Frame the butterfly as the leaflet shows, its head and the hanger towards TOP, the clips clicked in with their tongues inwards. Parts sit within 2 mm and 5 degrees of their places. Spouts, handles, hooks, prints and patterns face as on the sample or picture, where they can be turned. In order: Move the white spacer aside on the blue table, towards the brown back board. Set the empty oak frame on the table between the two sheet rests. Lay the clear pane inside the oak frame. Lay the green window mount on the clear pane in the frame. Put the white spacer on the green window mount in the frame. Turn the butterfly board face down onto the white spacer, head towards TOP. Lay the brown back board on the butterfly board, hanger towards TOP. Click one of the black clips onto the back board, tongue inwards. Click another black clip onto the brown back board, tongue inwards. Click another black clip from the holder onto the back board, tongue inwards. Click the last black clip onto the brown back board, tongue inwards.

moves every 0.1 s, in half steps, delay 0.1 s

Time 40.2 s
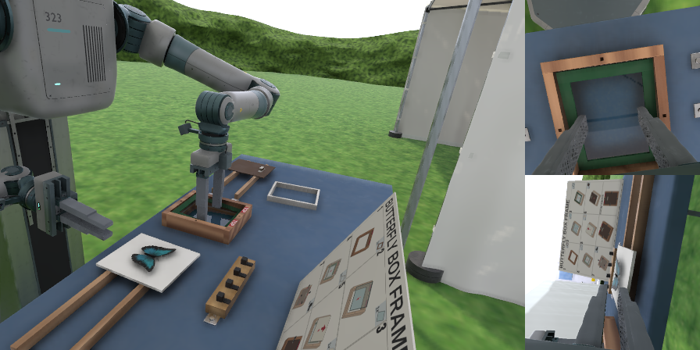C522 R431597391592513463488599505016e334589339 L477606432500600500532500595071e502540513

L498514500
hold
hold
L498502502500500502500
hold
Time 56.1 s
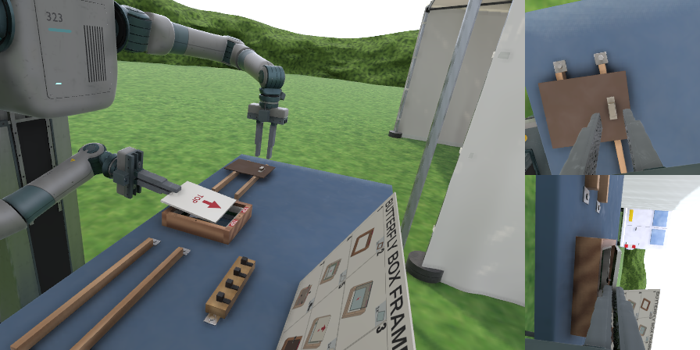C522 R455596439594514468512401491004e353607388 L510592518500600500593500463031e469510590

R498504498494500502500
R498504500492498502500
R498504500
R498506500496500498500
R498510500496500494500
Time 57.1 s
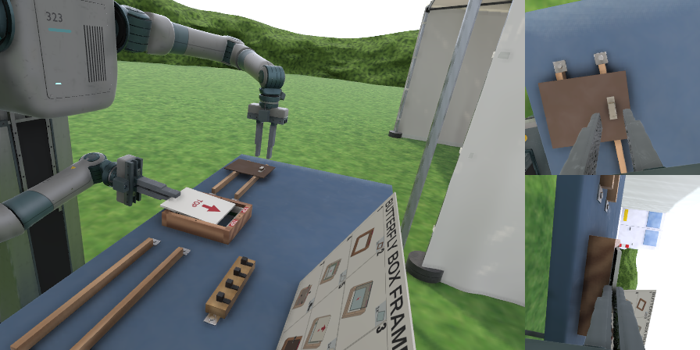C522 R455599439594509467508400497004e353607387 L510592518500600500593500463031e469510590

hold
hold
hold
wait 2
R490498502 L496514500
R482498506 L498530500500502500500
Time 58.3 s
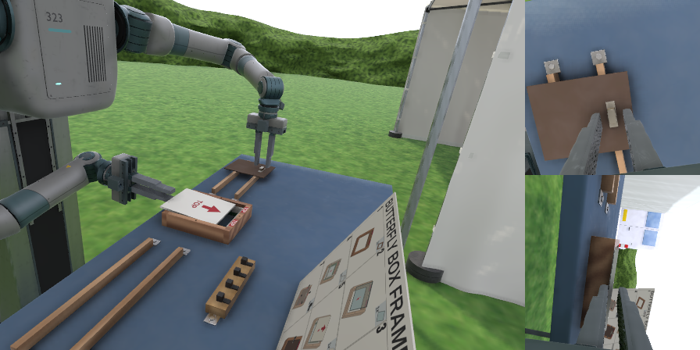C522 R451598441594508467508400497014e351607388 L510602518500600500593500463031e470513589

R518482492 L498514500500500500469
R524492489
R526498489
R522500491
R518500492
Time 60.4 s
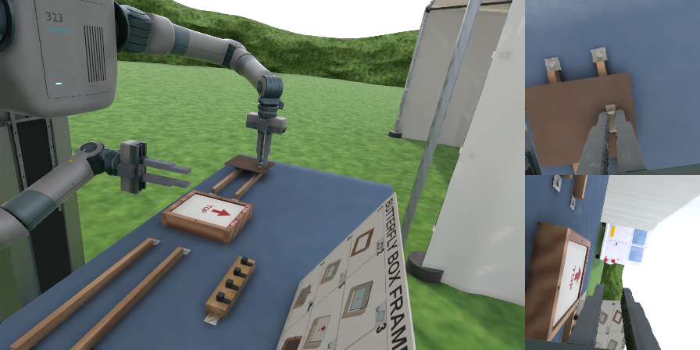C522 R466579435599498487499400510025e366606370 L509597515500600500593500463010e471512588

R591420454447426473500e624388245 L465462361
R579448452442428479500e608356253 L458486339498498500500e594522398
R565472450440432485500e587334272 L456496331496496500500e601528378
R551492447442436491500e565322301 L454498327e597528366
R541506445442438495500 L452498327
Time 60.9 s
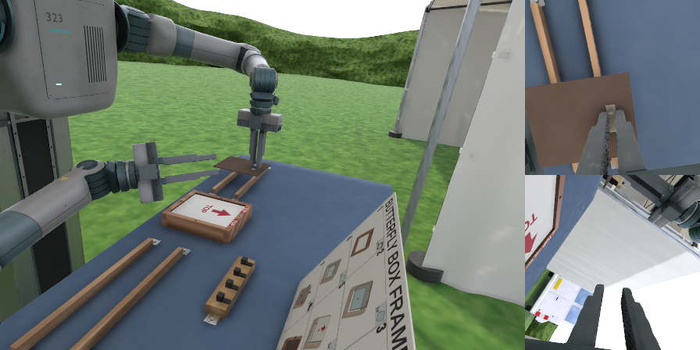C522 R482569426592489538473412540025e387579323 L502592484501600498594499465010e489516569

R535516443442442501500 L452498327496498498500
R529522439442444503500 L452498327496498498500
R524524437444446505500 L454498327496496498500
R520526434444448505500 L456498331496496500500e550526327
R516526432444450505500 L460504345e536524339
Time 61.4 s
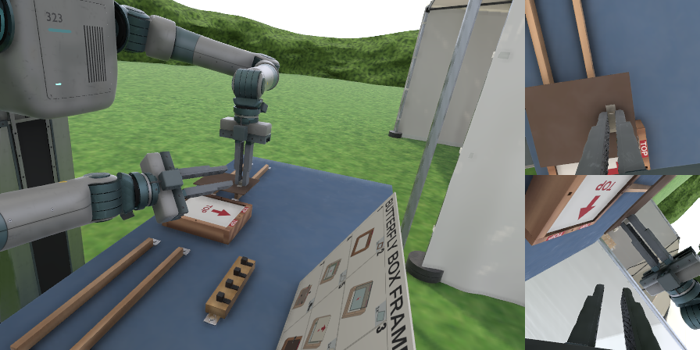C522 R488573414570511571454432557025e393546300 L493592449502600497594497467010e504523535

R512524432444450505500 L463508363496498500500e523520361
R508526426440450507500 L471514393
R506526420436450506500 L478514423
R504530410428450508500e572344500 L485510454
R504532402420448508500e578350514
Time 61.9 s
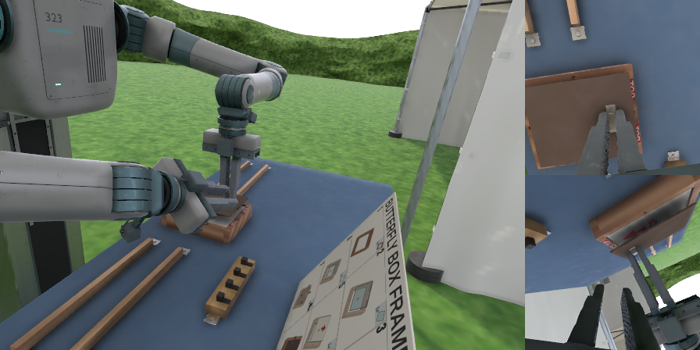C522 R491579399542545579434455561025e403516294 L488595427502600496595497468010e507526513

R505536392410446510500
R503540380402446512500 L498498500
R503544372396446514500
R503548368394446513500
R505548378402452514500e608412585
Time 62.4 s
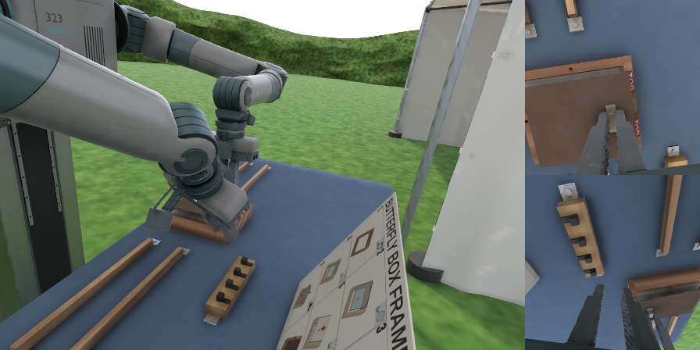C522 R491586378515585550417484553025e416493299 L487595426502600495595497468010e507527512

R505546394414458514500e592464572
R504538418434468512500e573500556
R501530446452478509500e551518537
R501518470470486505500
R498508488
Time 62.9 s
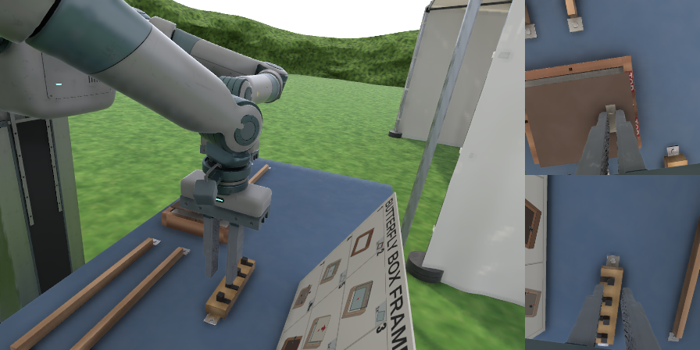C522 R492595359500600503406499534025e433484312 L488595426502600495595497468010e507527512

hold
hold
R498500502
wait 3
R498498504 L500498502
L500498504
hold
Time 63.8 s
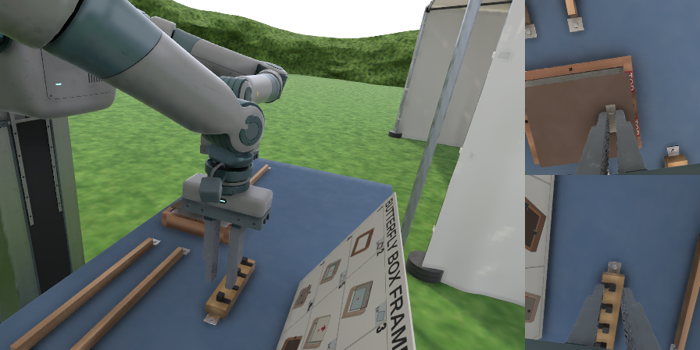C522 R492595358500600500405500532025e435484313 L487595426502600495595497468010e507527512

hold
hold
R498500502 L498500502
R500508502 L496504504
R500520502 L496510506
R500532502 L494514506
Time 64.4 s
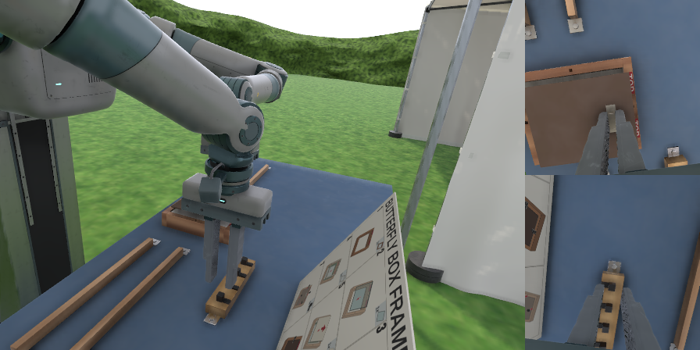C522 R492596359500600500405500532025e435484313 L488596427502600495595497468010e507527513

R500538502 L494516508
R500536502 L494512510
R498532502e506536500 L494508512
R498522502e500530496 L496506510502500500500
R498510500500500498475 L496506506506500502500
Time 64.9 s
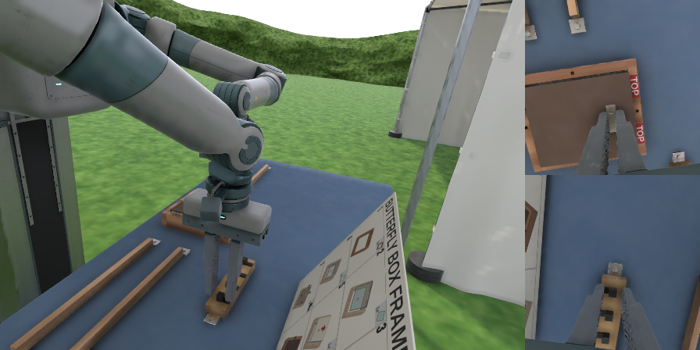C522 R492603359500600500405500532025e436491314 L487599428502600495595497468010e506529514

L498506502508500502500
L498506500508500504500
L498506500506500502500
L500504500
hold
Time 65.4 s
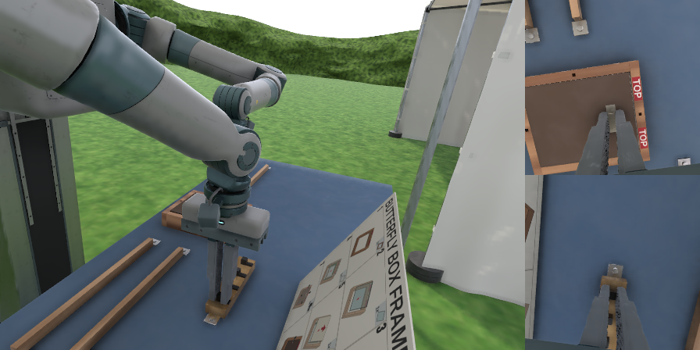C522 R492604359500600500405500532010e436492313 L487600429500600499595500468010e506529512

L500500500500500500513
hold
hold
hold
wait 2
R498482502 L498484502
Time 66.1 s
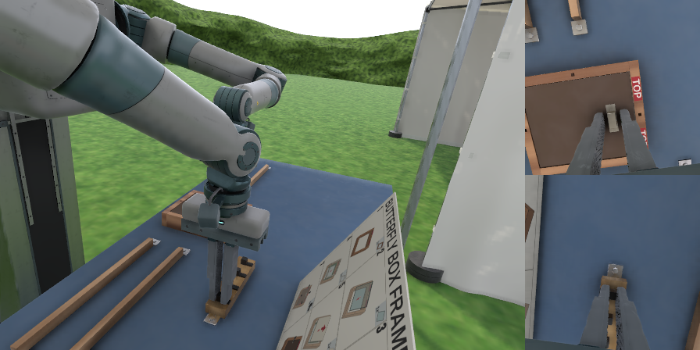C522 R492604359500600500405500532010e436492313 L487601429500600500595500468023e506529511

R498462502500498500500 L498464502
R500430508500492500500 L502428508
R500412516500478500500 L505402522
R499424532500452500500 L519402558
R501450552500424502500e519476522 L532420599
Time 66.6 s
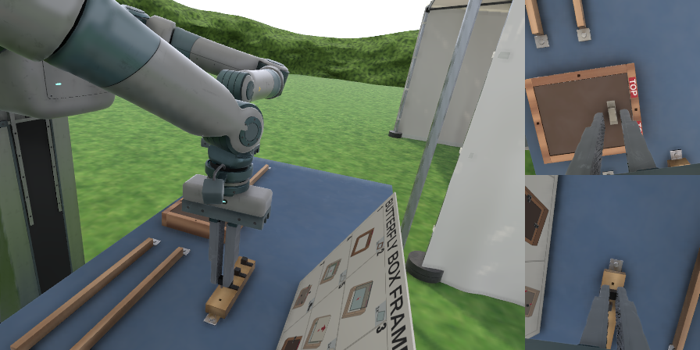C522 R493594360501600500403501526010e434487312 L487590430500600500595500468023e507524512

R502478570500398502500e535490535 L543448633
R504492580500380500500 L548468651
R504498586500370500500 L550480657e458472665
R502498586500368500500 L548482657e448468659
R502498586500366500500 L550484657
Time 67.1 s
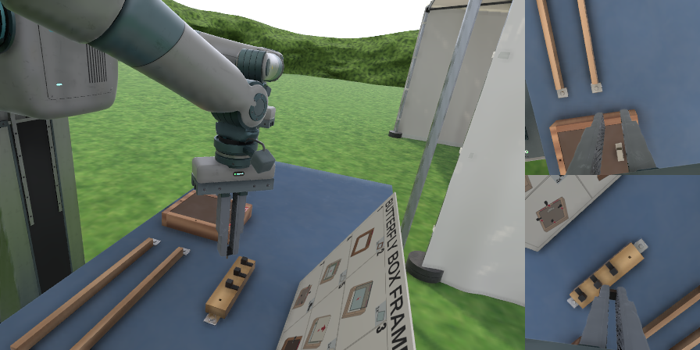C522 R493590374500600500412500453010e440484318 L496580457500600499595500468023e504516538

R502498586500366500500 L548484657
R502500586502366500500e545512551 L550484657
R504498586502368500500 L550482655
R502500584502368500500 L549484647
R502500584502366500500 L543484635
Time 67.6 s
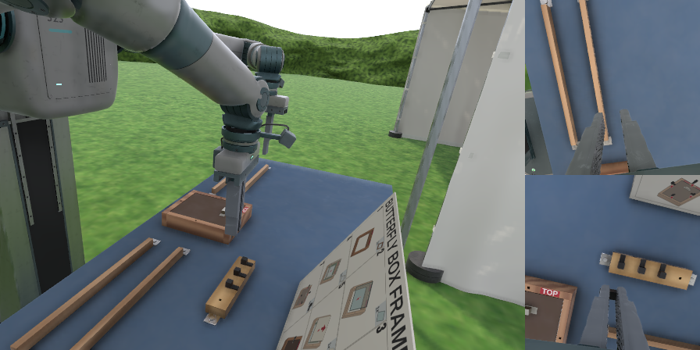C522 R494590391499600500485500401010e449485328 L507578489500600499595500468023e489510569

R502500584502366498500e541510559 L534488605
R502498584502366498500e541508563 L524490575
R504498582502370498500e539508563 L513494540
R502498580500376500500e537516561
R502506584500396500500e538524567
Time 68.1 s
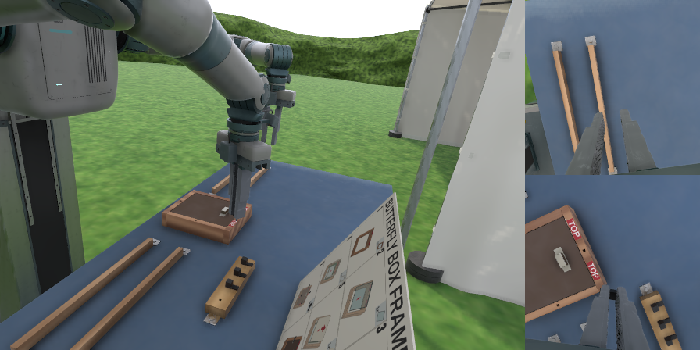C522 R495590409500600500570500429010e457487340 L513576507499600499595500468023e477508584

R502512586500420500500e538522573
R502516578500450500500e532524565 L496498500
R502514564500474498500e525520553
R499510540e515514534
hold
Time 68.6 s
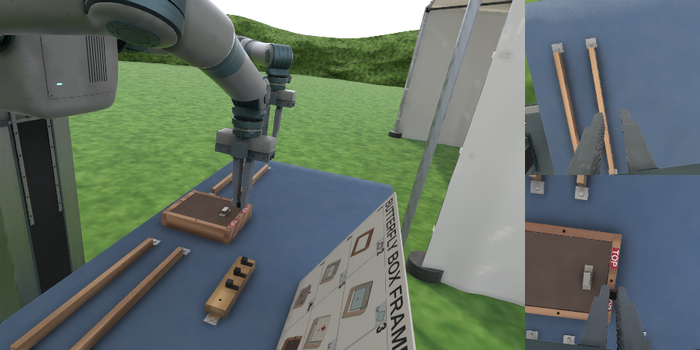C522 R496593425500600499594500467010e464491354 L513576507500600500595500468023e476507584

R498500504502498500500
hold
hold
hold
hold
hold
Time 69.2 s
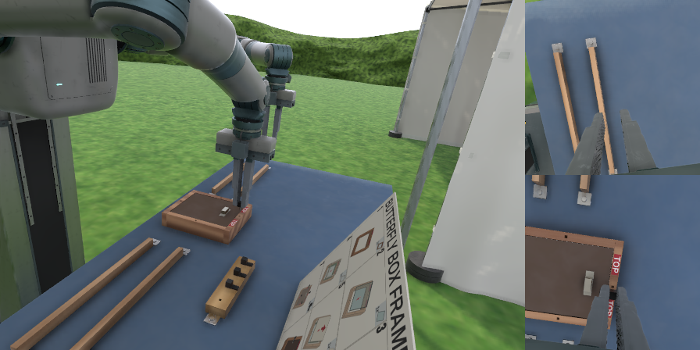C522 R496593426500600500595500468010e464491354 L513576507500600500595500468023e476507584

hold
R498498496 L498498496
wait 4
R496506500
R496514500
R496520500
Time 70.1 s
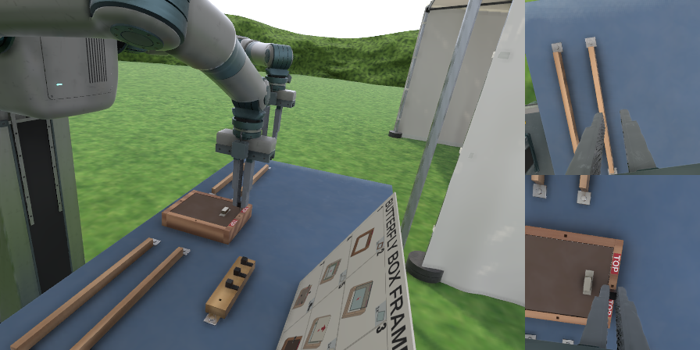C522 R496593425500600500595500468010e464492354 L513576507500600500595500468023e477507584

R498522500
R498520500
R498518500
R498518498500500498500
R498522498
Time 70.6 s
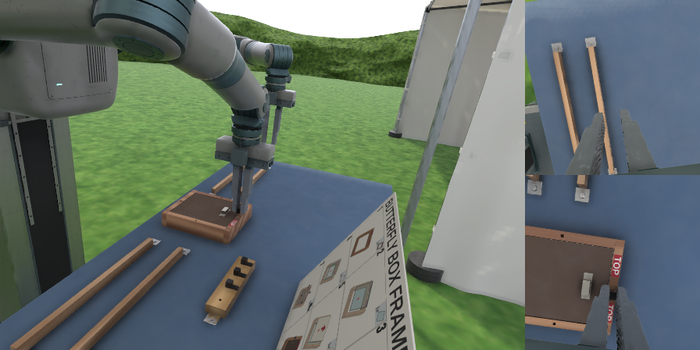C522 R496598425500600500595500468010e464495355 L513576507500600500595500468023e477507584

R498524498
R498526498
R498530498
R498536498
hold
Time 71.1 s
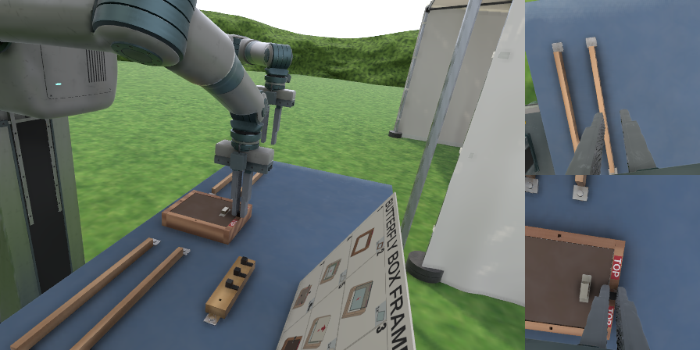C522 R496600425501600500595499468010e465496355 L512576507500600500595500468023e477507583

R496534498 L500500498
R496518498
R496502498
R496494498
R496490498
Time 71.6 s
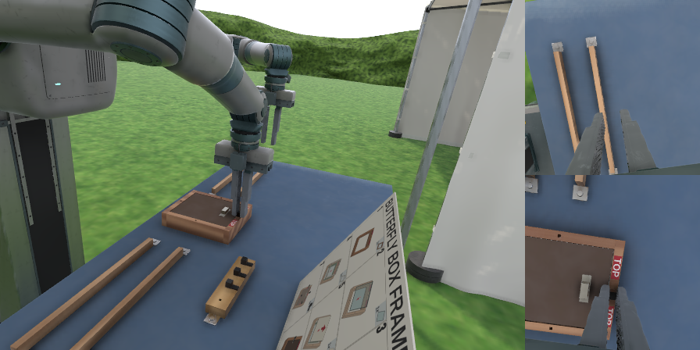C522 R496600425501600500595499468010e465496355 L513576507500600500595500468023e477508583

L496494500
hold
hold
hold
hold
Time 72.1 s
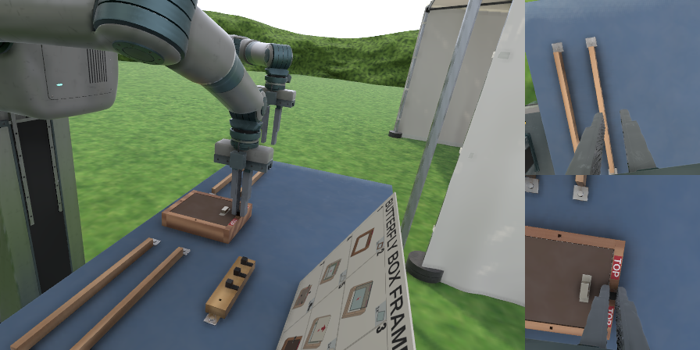C522 R496599425501600500595499468010e464496354 L513576507500600500595500468023e477507584

R498500500
R498506500
hold
R498504500500500502515
R498500498
hold
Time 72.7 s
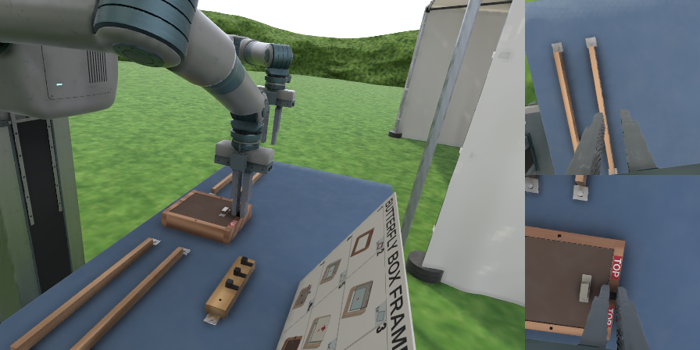C522 R496600425500600500595500468024e465496355 L513576507500600500595500468023e477507584

hold
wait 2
R498484500
R498470494
R497448472
R495438442
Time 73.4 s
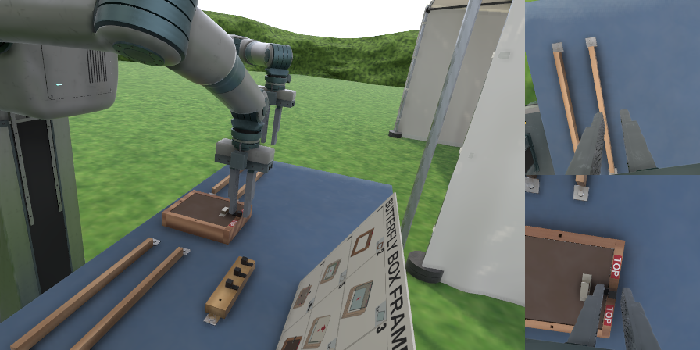C522 R496598425500600500595500468025e464494353 L513576507500600500595500468023e477507584

R496450402e462464423
R495474370e448474403
R496494350
R494502342
R496504340
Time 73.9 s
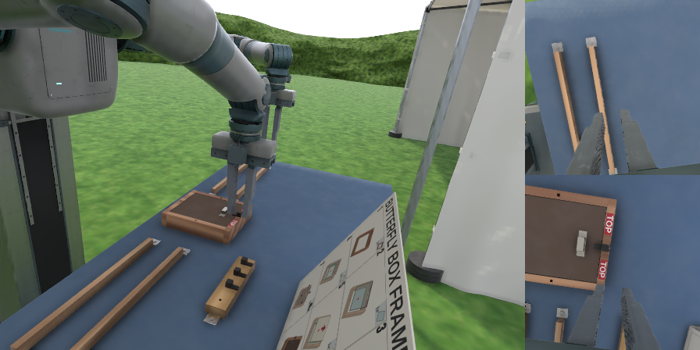C522 R496591406500600500595500468025e456489339 L513576507500600500595500468023e477507584

R496506342
R495512356e434506420
R495518374
R496520404
R496518432
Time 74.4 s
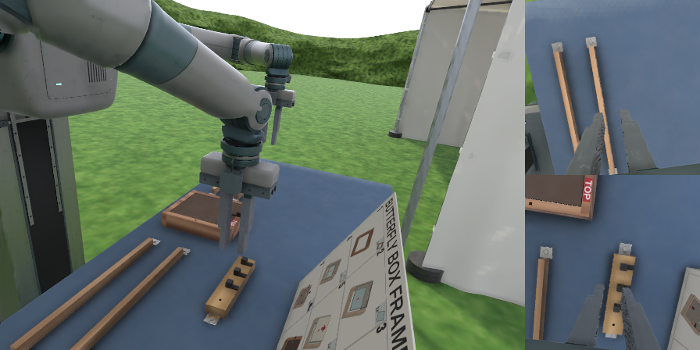C522 R495593376500600501595500468025e442490319 L513576507500600500595500468023e476507584

R497510462
R496504482
hold
hold
hold
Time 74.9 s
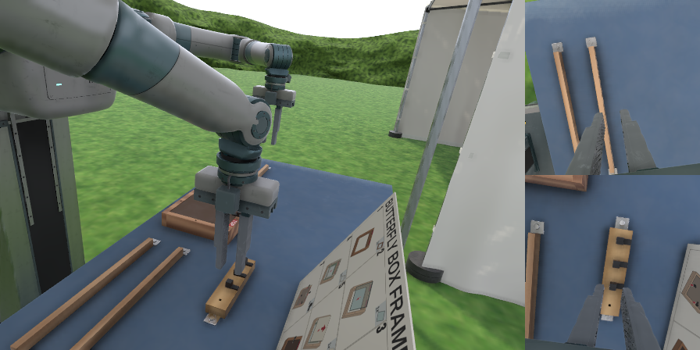C522 R495595367500600500595500468025e438491315 L513576507500600500595500468023e476507584

R498510500
R498520500
R498534500
R498538500
R498540500
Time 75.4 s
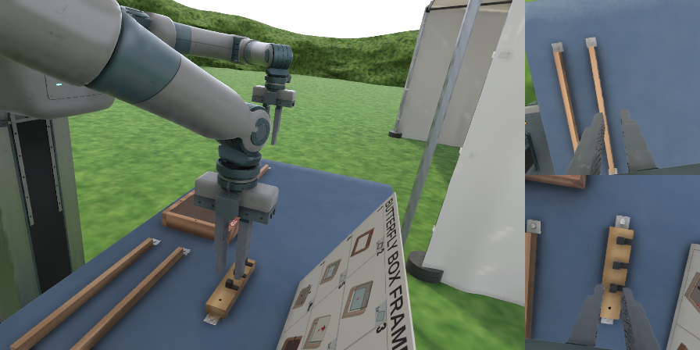C522 R495599367500600500595500468025e439493316 L513576507500600500595500468023e476507584

R500534498
R498522498
hold
R498502500
hold
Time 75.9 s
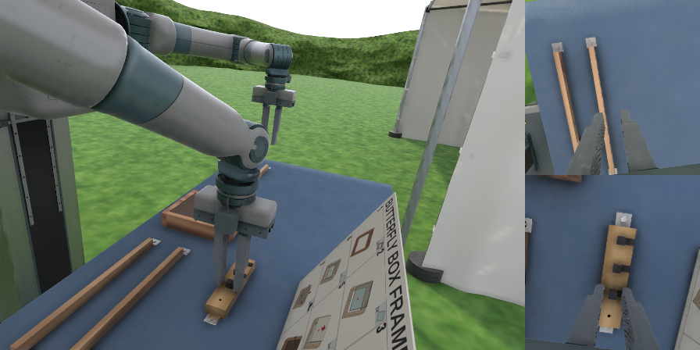C522 R495604367500600500595500468025e439497316 L513576507500600500595500468023e476507584

R498498500500500500475
R498498500
hold
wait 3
R498482500
R498462500
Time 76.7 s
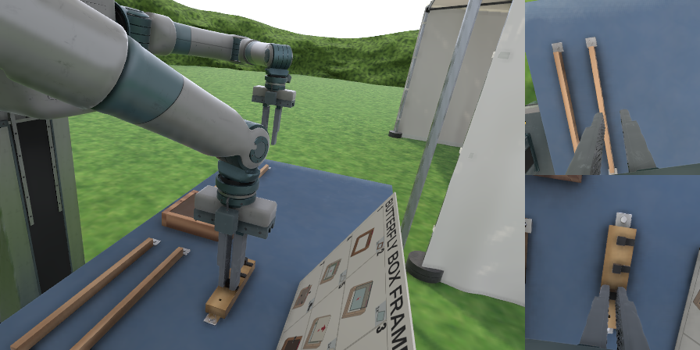C522 R495604367500600500595500468010e440497316 L513576507500600500595500468023e476507584

R494430506500492498500
R488412518500480500500e494446500
R475426541500454500500e504450510
R464452567500426500500
R452480593500400500500
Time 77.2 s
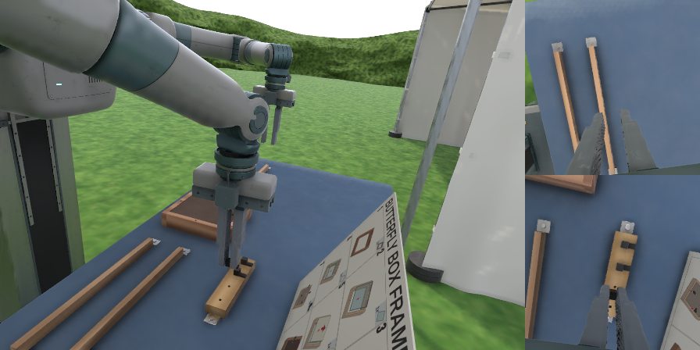C522 R493591371500600500598500482010e439488316 L513576507500600500595500468023e476507584

R445492607500382500500
R441498615500372502500e545498547
R439500617500370502500e551498557
R441500613500374502500e551498559
R443500607500382500500e549502561
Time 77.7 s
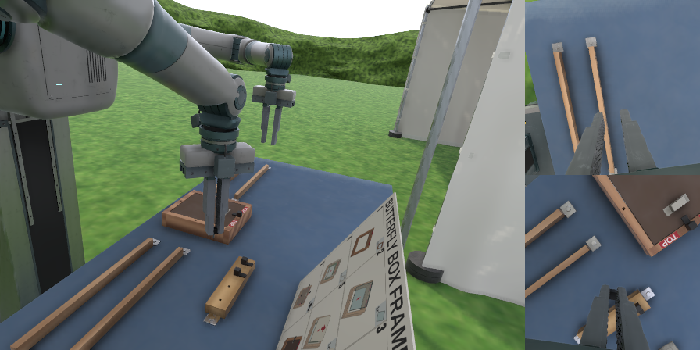C522 R484590391500600499585500553010e445487324 L513576507500600500595500468023e476507584

R446506601502404500500e548504567
R448512595502428500500e546510567
R456516581502458500500
R465514561500478500500
R479510538
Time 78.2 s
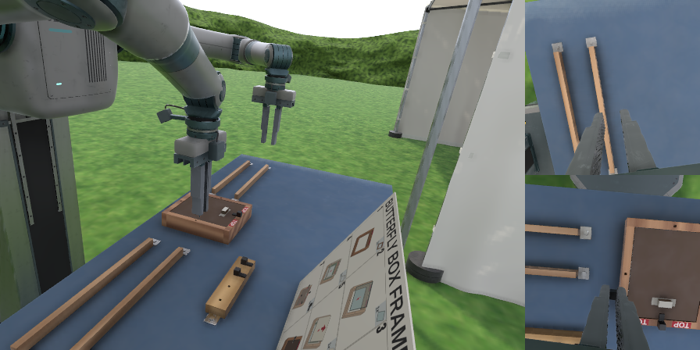C522 R473592412501600500534500594010e456488339 L513576507500600500595500468023e477507584

hold
hold
hold
hold
R498506500
R498512500
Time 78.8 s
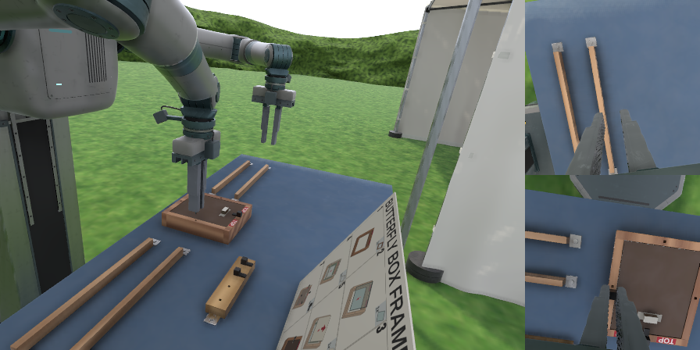C522 R471593416500600500532500595010e457489341 L513576507500600500595500468023e477507584

R498520498502500502500
R498522498
R496520498
R496518498
R498518498
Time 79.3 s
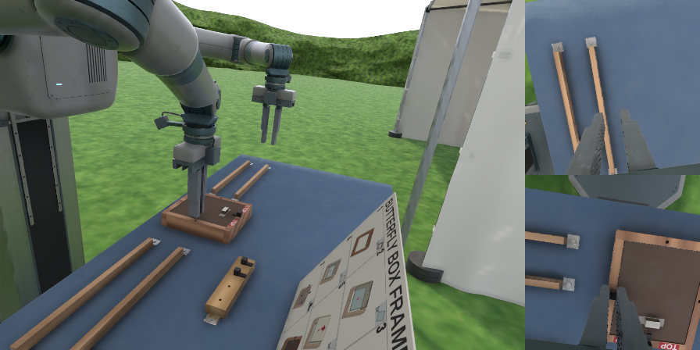C522 R471597416499600500532500595010e458492340 L513576507500600500595500468023e477507584

R498522500
R498526500
R498528500
R498530500
R496534498
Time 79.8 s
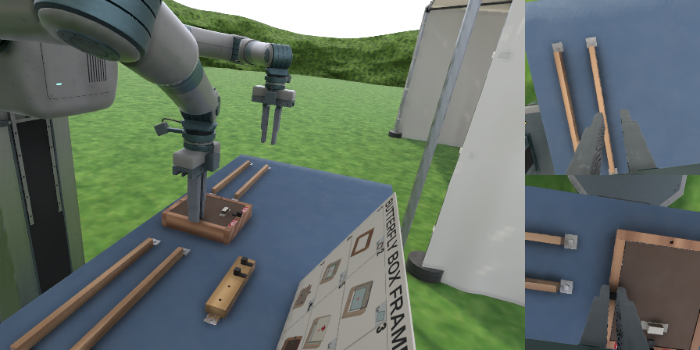C522 R471600416500600500532500595010e458495341 L512575507500600500595500468023e477507584

R496536498
R496534498
R496518498
R496502498
R496494498
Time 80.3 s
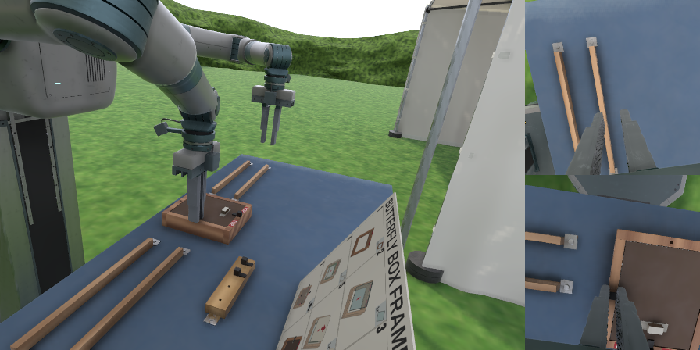C522 R471600416500600500532500595010e458495341 L512576507500600500595500468023e477507583

R496490500
hold
R496490500
hold
hold
